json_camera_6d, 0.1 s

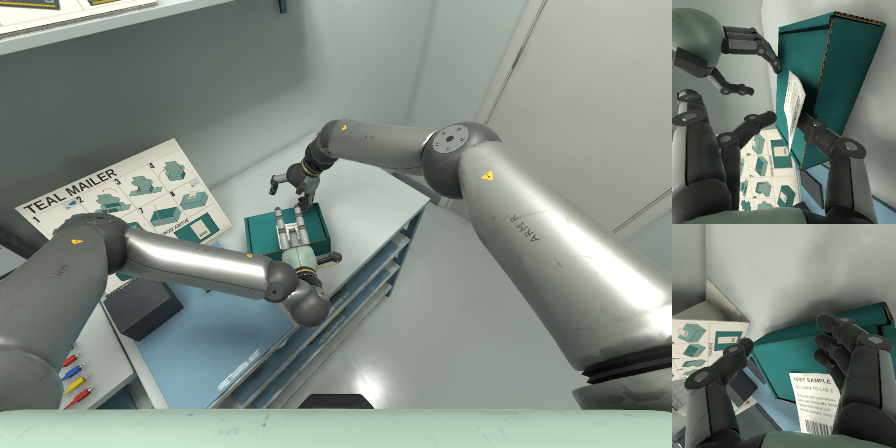R -146 -79 811, -53 44 72, 84 40 37, 70, tips 0 -44 145, 23 43 147, 0 43 147, -23 43 147. L -109 44 708, -26 -47 84, 9 86 51, 20, tips 0 22 144, 23 -92 138, 0 -16 146, -23 -96 134. Base. Head 0 52. Camera 1560, 0 -61 -79
{"right": {"position": [-0.146, -0.079, 0.811], "rotation": [0.129, -0.804, 0.581, 0.837, 0.402, 0.370], "gripper": 0.070, "thumb": [0.000, -0.044, 0.145], "index": [0.023, 0.043, 0.147], "middle": [0.000, 0.043, 0.147], "ring": [-0.023, 0.043, 0.147]}, "left": {"position": [-0.109, 0.044, 0.708], "rotation": [0.962, -0.210, 0.177, 0.093, 0.855, 0.510], "gripper": 0.020, "thumb": [0.000, 0.022, 0.144], "index": [0.023, -0.092, 0.138], "middle": [0.000, -0.016, 0.146], "ring": [-0.023, -0.096, 0.134]}, "base": [0.000, 0.000, 0.000], "head": [0.001, 0.908]}

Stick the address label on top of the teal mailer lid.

{"right": {"position": [-0.151, -0.080, 0.807], "rotation": [0.172, -0.797, 0.578, 0.833, 0.431, 0.347], "gripper": 0.070, "thumb": [0.000, -0.044, 0.145], "index": [0.023, 0.043, 0.147], "middle": [0.000, 0.044, 0.147], "ring": [-0.023, 0.047, 0.147]}, "left": {"position": [-0.129, 0.063, 0.683], "rotation": [0.961, -0.210, 0.179, 0.092, 0.855, 0.511], "gripper": 0.024, "thumb": [0.000, 0.025, 0.144], "index": [0.023, -0.103, 0.129], "middle": [0.000, -0.017, 0.146], "ring": [-0.023, -0.102, 0.130]}, "base": [0.000, 0.000, 0.000], "head": [0.000, 0.908]}
